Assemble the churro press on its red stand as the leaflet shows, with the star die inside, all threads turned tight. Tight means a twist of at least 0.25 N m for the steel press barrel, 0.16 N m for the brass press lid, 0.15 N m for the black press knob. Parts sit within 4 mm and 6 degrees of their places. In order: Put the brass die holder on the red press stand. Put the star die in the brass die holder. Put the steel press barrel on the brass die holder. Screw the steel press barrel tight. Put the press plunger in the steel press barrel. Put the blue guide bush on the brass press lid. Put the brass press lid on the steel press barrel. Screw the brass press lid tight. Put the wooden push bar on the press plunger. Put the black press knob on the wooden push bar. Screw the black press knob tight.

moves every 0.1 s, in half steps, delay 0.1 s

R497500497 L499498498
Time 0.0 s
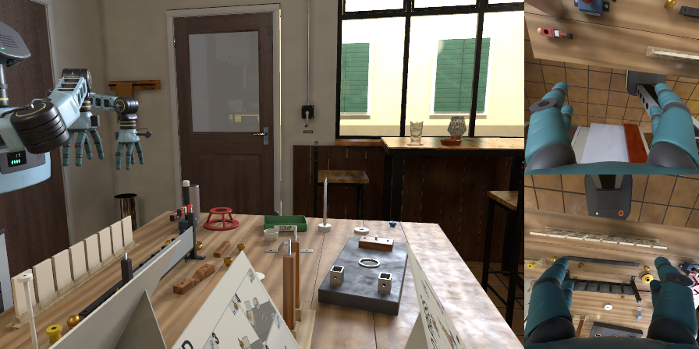C511 R371540542500600500508500600112t519434631i519566631m481566631r481434631e380513471 L373558636500600500492500400112t519566631i519434631m481434631r481566631e300497659

R497494497 L497492497
R497480497e499482502 L497478497e500482500
R498460499e499462502 L498460499e500466500
R498444499e499448502 L498446499e500452500
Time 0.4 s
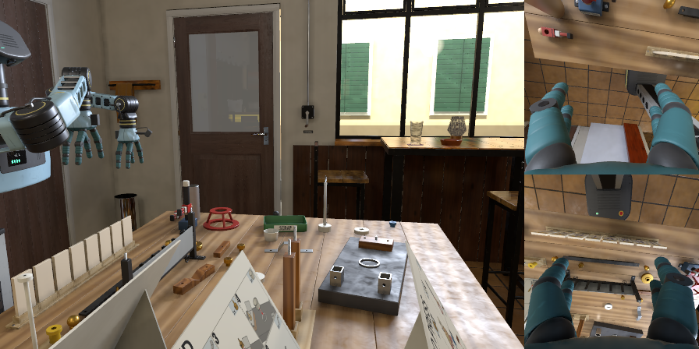C511 R371537542500600500508500600112t519434631i519566631m481566631r481434631e380510471 L373555636500600500492500400112t519566631i519434631m481434631r481566631e300494659

R498440499e499444502 L498442499e502450501
R497444497e499448502 L497444497e502450501
R497456497e500454500 L499454498e502450501
Re501470498 Le502460501
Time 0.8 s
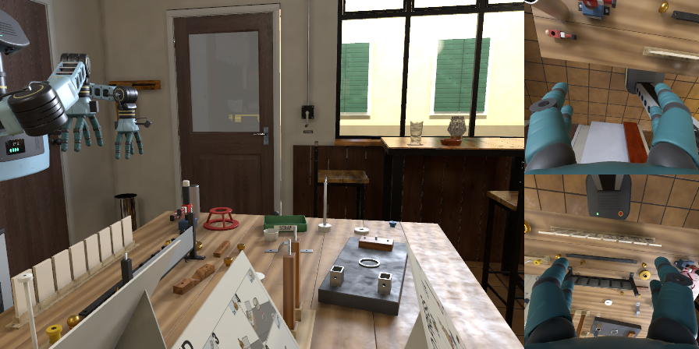C511 R371528542500600500508500600112t519434631i519566631m481566631r481434631e380501471 L373547636500600500492500400112t519566631i519434631m481434631r481566631e300486659

hold
hold
hold
hold
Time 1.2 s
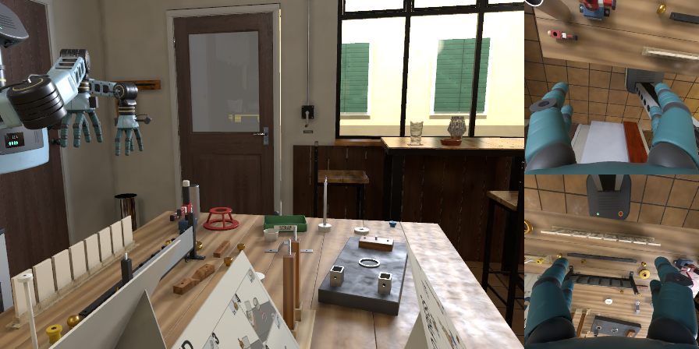C511 R371527542500600500508500600112t519434631i519566631m481566631r481434631e380499471 L373545636500600500492500400112t519566631i519434631m481434631r481566631e300483659

R500488494500506500500t500507500i500493500m500493500r500507500e497484495
R503480484500512500500t500512500i500488500m500488500r500512500e494476484
R511482462500526500500t500511500e486462456
R519496435500538500500t500511499i500489499m500489499r500511499e473456421 L497498497
R530520405500552500500t500511500i500489500m500489500r500511500e456460385
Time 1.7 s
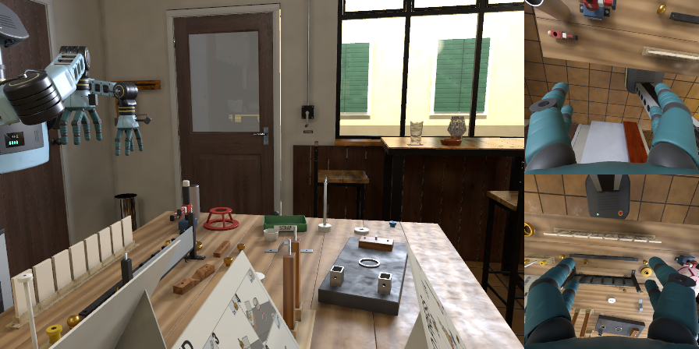C511 R373524539500600500517500599093t519446631i519555631m481555631r481445631e378494465 L373545636500600500492500400112t519566631i519434631m481434631r481566631e300483659

R537544382500564500500t500503501i500496501m500496501r500504501e446486370
R541562368500572500500t500516500i500476500m500476500r500524500e439516368
R544574365500576500500t500503500i500496500m500496500r500504500
R539582366500578500500t500502499
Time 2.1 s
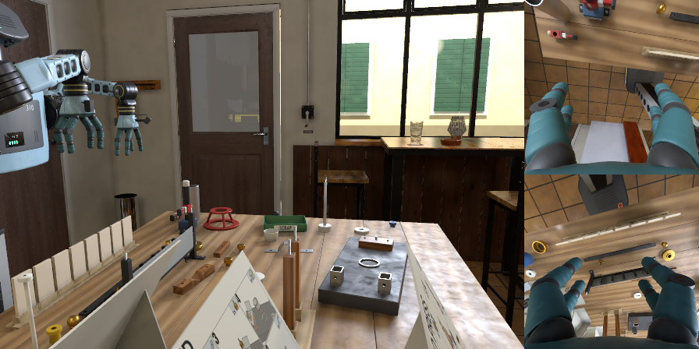C511 R379532520500600500551500586067t519458632i519541632m481541632r481459632e369495443 L373545636500600500492500400112t519566631i519434631m481434631r481566631e300483658

R535588366498578499500i500506499m500506499r500494499
R525592366498578499500
R514594365498578499500
R502594365498578499500
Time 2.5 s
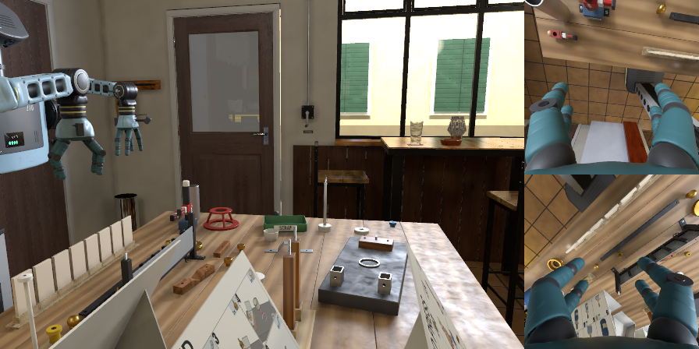C511 R385546498500600501583500556072t519456631i519544631m481544631r481456631e354504426 L373545636500600500492500400112t519566631i519434631m481434631r481566631e300483658

R489596366498578499500
R472596369498576501500
R458598371498576499500
R444596377498576499500
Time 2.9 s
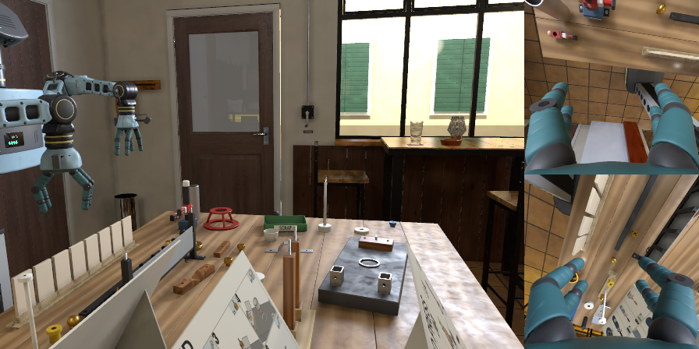C511 R384562476500600501599500515072t519456631i519544631m481544631r481456631e333509415 L373545636500600500492500400112t519566631i519434631m481434631r481566631e300483658

R432594382496578499500
R420592389498578501500
R410590395498578501500
R407590398498578499500
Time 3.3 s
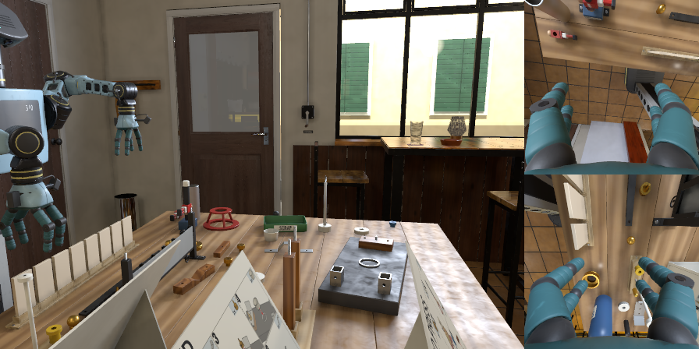C511 R373578457500600501596500471072t519456631i519544631m481544631r481456631e310509412 L373545636500600500492500400112t519566631i519434631m481434631r481566631e300483659

R406590402498576499500
R407594404498576499500e409476519
R410598409498574501500e432482518
R421600421498568499500e457488512
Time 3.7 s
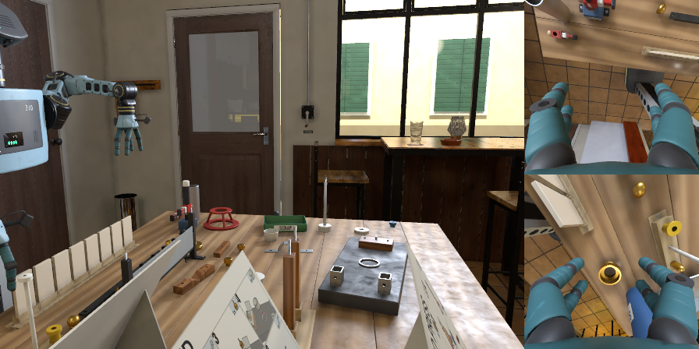C511 R358594441500600500574500433072t519456631i519544631m481544631r481456631e294504415 L372545636500600500492500400112t519566631i519434631m481434631r481566631e300483659

R435596435500558500500e484500506
R457576456500542500500
R474556474500528500500
R489532488498516499500
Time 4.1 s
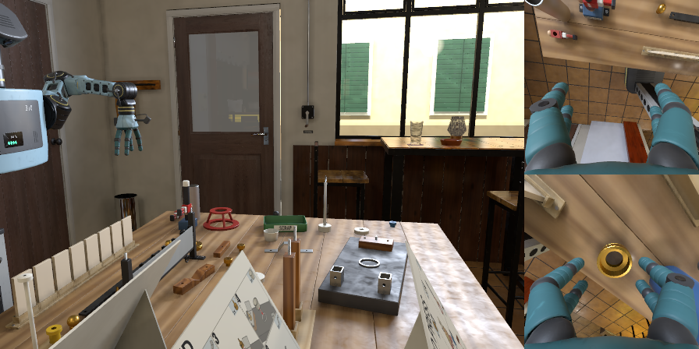C511 R348609431500600501549501413072t519456631i519544631m481544631r481456631e292504415 L372545636500600500492500400112t519566631i519434631m481434631r481566631e300483659

hold
hold
hold
hold
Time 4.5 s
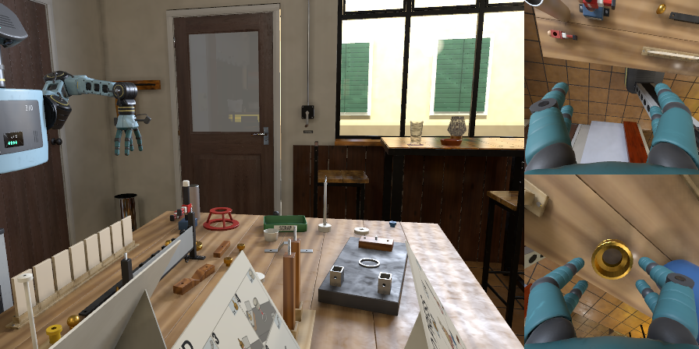C511 R348612430500600500545500411072t519456631i519544631m481544631r481456631e293505415 L373545636500600500492500400112t519566631i519434631m481434631r481566631e300483659

R506504502
R510512503
R510528503
R508540502t500505500i500496500m500496500r500504500
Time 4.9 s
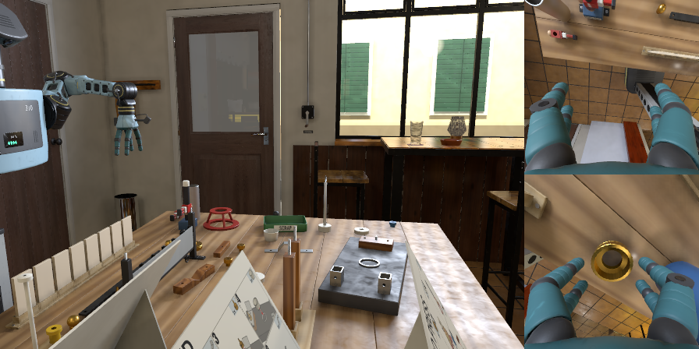C511 R349614430500600500545500411072t519456631i519544631m481544631r481456631e296506414 L372545636500600500492500400112t519566631i519434631m481434631r481566631e300483659

R504540501
R502532501t500505500i500495500m500495500r500505500
R500520500t500505500i500495500m500495500r500505500
Rt500505500i500495500m500495500r500505500
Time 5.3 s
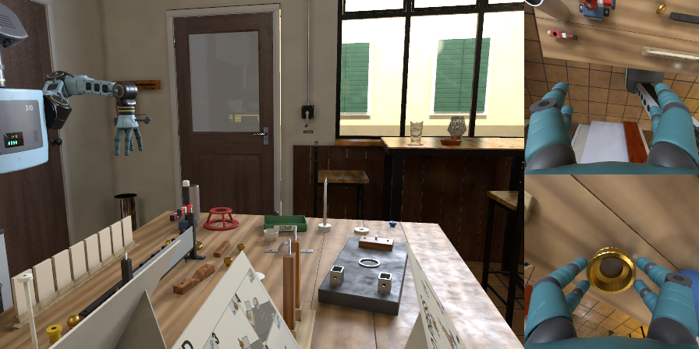C511 R349619430500600500545500411062t519461631i519539631m481539631r481461631e301508413 L373545636500600500492500400112t519566631i519434631m481434631r481566631e300483659

Rt500505500i500495500m500495500r500505500
Rt500499500i500495500m500495500r500505500
R498500499t500499500i500499500m500500499r500499500
Rt500507499i500491499m500490499r500509499
Rt500515498i500482497m500481497r500519497
Rt500519497i500474494m500473495r500528494
Rm500474494r500526494
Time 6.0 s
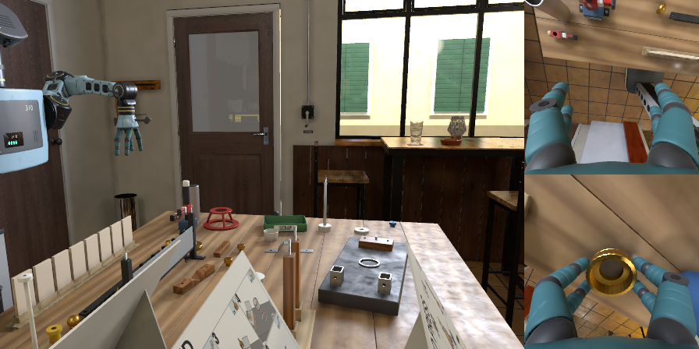C511 R349620430500600500545500411054t519465631i519535631m481536631r481465631e301508413 L373545636500600500492500400112t519566631i519434631m481434631r481566631e300483659

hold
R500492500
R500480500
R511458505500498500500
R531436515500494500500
